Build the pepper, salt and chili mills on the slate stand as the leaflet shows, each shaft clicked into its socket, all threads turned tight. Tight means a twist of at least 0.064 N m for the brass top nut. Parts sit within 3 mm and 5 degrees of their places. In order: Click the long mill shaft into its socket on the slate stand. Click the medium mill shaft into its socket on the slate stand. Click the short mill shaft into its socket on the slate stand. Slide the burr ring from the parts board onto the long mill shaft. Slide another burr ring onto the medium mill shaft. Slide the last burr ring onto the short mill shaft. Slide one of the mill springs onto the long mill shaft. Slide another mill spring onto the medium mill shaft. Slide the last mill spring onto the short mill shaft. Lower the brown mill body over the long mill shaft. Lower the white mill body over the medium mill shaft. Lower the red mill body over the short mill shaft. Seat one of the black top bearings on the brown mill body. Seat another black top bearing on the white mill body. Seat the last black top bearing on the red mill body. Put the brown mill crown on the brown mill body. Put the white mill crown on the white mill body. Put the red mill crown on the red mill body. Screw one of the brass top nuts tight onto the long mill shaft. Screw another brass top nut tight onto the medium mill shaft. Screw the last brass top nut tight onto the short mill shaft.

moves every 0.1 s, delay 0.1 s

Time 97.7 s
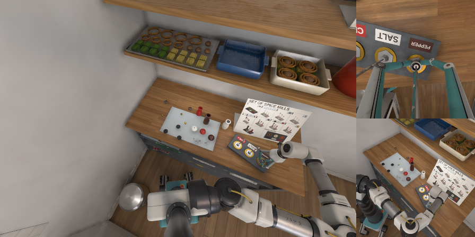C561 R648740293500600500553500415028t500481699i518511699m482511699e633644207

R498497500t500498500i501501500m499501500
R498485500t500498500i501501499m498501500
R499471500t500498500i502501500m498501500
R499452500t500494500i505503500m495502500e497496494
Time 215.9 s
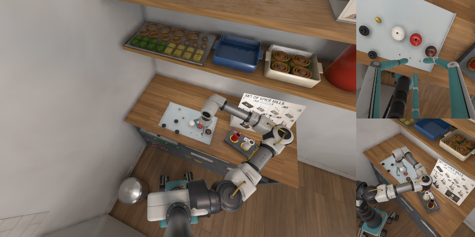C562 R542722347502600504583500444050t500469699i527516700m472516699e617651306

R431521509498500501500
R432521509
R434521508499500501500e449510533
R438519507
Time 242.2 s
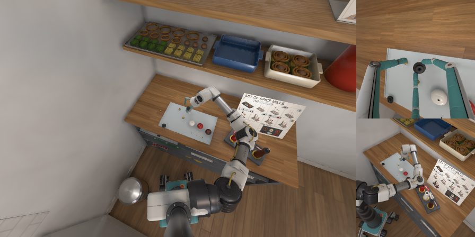C562 R516733407469589534560546435046t500466700i522514700m476514700e599682317

R440500529518506515500
R440500529519506515500
R440501529519506515500
R440502530519506515500
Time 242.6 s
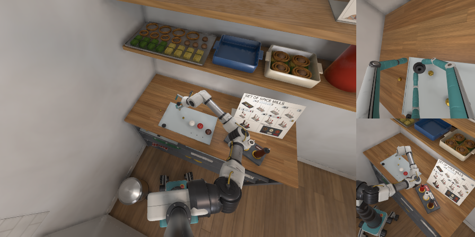C562 R495732419458574553546568443046t500466700i522514700m476514700e591689320

R440503531519506514500
R440504532518505513500
R440505533517505512500
R440506534516505511500
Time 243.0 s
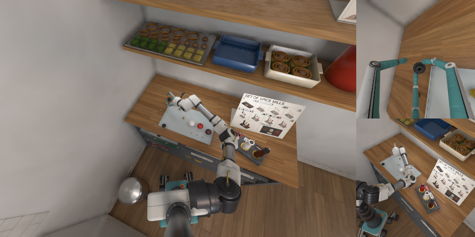C562 R475733431451554569531584456046t500466700i522514700m476514700e579698321

R440506535515505510500
R441507535514505508500
R443506534513504507500
R446507532511504506500
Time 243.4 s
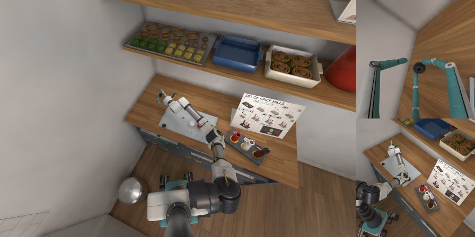C562 R455734444450535579518594470046t500466700i522514700m476514700e559705323

R455506526509503505500
R466505519506502503500
R481505510e465492501
R492504504e480497499
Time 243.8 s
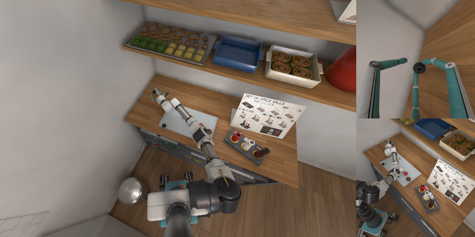C562 R441735453450525583512597479046t500466700i522514700m476514700e537703325

R498504500e490502498
R500503499501501500500e495500499
R499502498e496500500
R499502498e496499500
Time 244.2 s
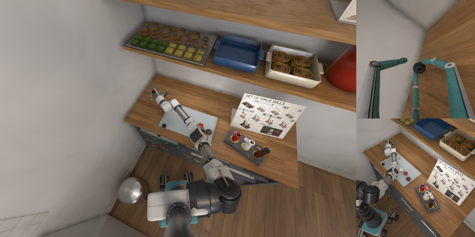C562 R440737454451524584512597479046t500466700i522514700m476514700e532703324

R499501497e496499500
Re497499500
hold
R499499498
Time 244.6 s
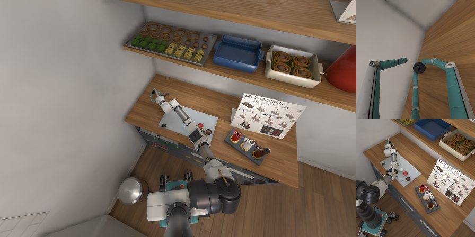C562 R440738454451524584512597480046t500466700i522514700m476514700e531704324

hold
hold
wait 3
R499498497
R499498496
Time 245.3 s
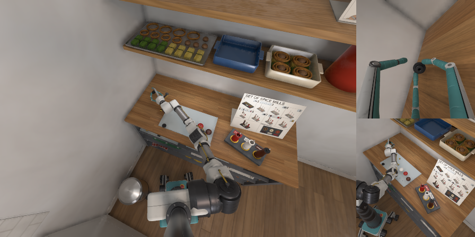C562 R440738454451524584512597480046t500466700i522514700m476514700e531704324

hold
hold
hold
R499504498
R499508498e495496502
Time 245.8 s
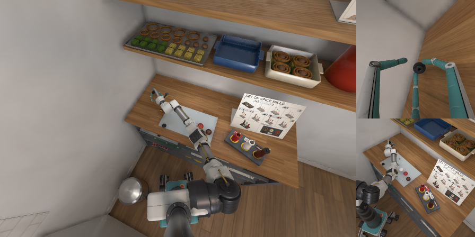C562 R440738454451524584512597480046t500466700i522514700m476514700e531704323

R499512498e494495502
R499512497e494495502
R499510497e494493503
R499508497e495492503
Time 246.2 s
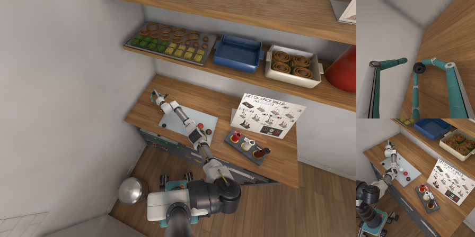C562 R440741454451524584512597480046t500466700i522514700m476514700e530704324

Re496493503
hold
R500499498
hold
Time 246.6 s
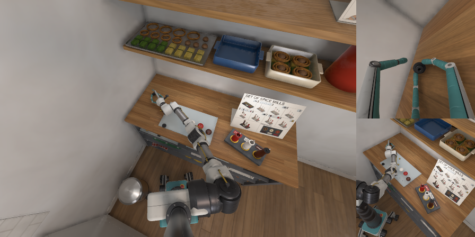C562 R440744454451524584512597480046t500466700i522514700m476514700e529703324

hold
R499498497
Ri496499499m504500499
R499498497499500501500i500500501m500500501
Rt500499500i501501500m499500500
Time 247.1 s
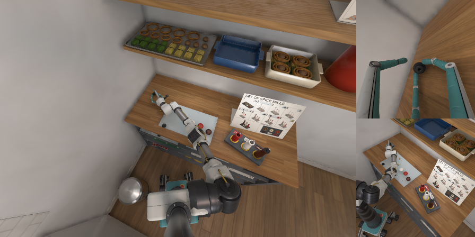C562 R440744454451524584512597480046t500466700i522514700m476514700e529702324

R500498497500500500500t500498500i501501500m499501500
R500496494t500497500i501501499m499501499e503509496
R502489489t500496500i502501500m498502500e508523489
R505483486t500492500i510506499m490506499e512531483
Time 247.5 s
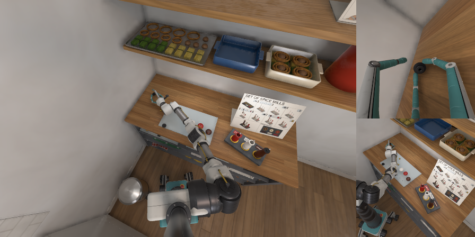C562 R440744454451524584511597479050t500464700i524515700m474515701e529703324

R508479485t500494500e513531481
R508478485t500498500i507504499m494503499e511525484
R507480487t500503500e509519487
R505485490i501500500e507512492
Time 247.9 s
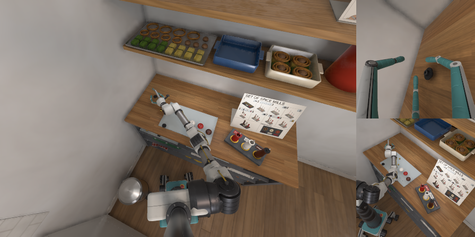C562 R442739450451524584512597479068t500457700i533520699m466520700e533713318

Re504505496
R501496497
R499498498
hold
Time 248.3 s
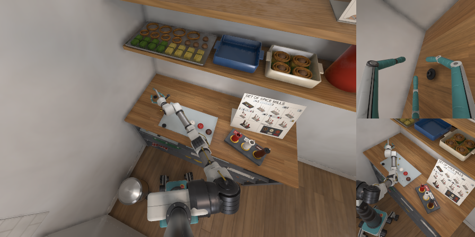C562 R444735448451524584512597479067t500460700i535520699m465520699e535717315

hold
hold
hold
R499499499
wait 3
R512498498499500499500t500503500i498498500m502499500
R526497497498500498500t500505500i496497500m504497500
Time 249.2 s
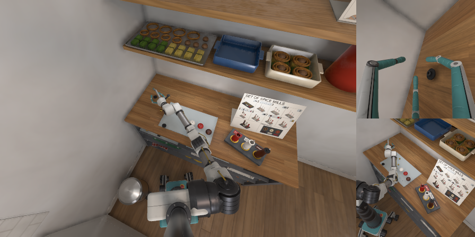C562 R444735448451524584512597479067t500460700i535520699m465520699e535717315

R545496495496500497500t500505500
R557495492494500496500t500502500i498499500m502499500
R564494490492500495500t500506499i493496499m507496499
R566493488490499494500t500501500i498499500m502499500
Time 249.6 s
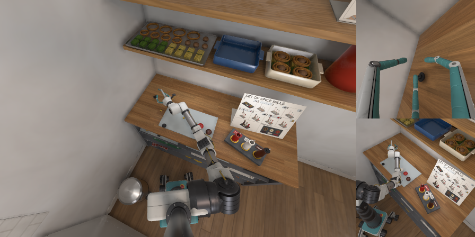C562 R459734446452530583515595474058t500465700i531518699m469518699e545719314

R566493486489499494500
R566493485488499493500
R566492483488500493500
R565491483487500492500
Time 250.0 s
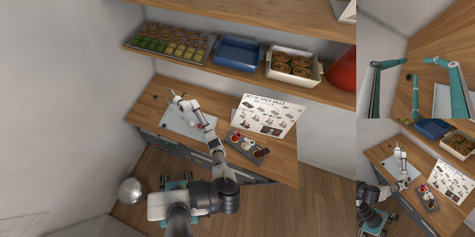C562 R479734442454542578521591464054t500467700i529516699m471516699e563718312

R564490482486500492500
R564489482486500491500
R564489481485500491500
R564489481485500491500
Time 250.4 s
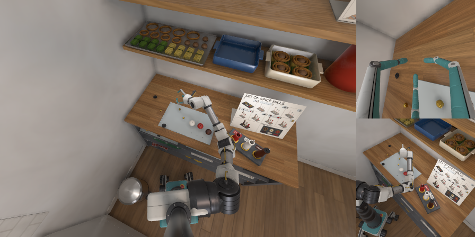C562 R501732436459557571529582450054t500466700i529517699m471517699e579713312

R563489480484500491500
R563490480484500491500
R563488480485500491500
R563489480485500491500
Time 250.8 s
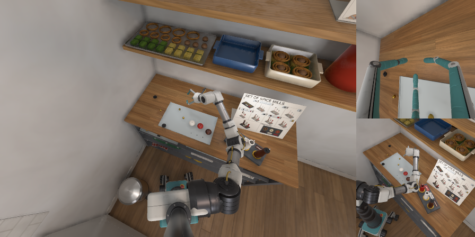C562 R526730428467575558537567435054t500466700i529517699m471517699e591704311

R563489480485500491500
R563489480485500491500
R563490480486500491500
R563489480487500492500
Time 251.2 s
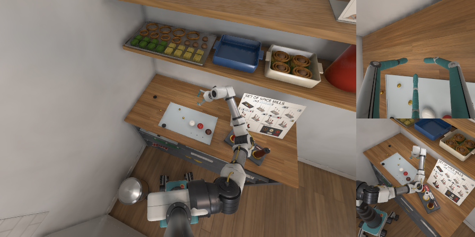C562 R549727420475586544543550425054t500466700i529517699m471517699e600695311

R564490479488500493500e517480496
R564490480488500493500
R561491480490500494500
R558492481491500494500
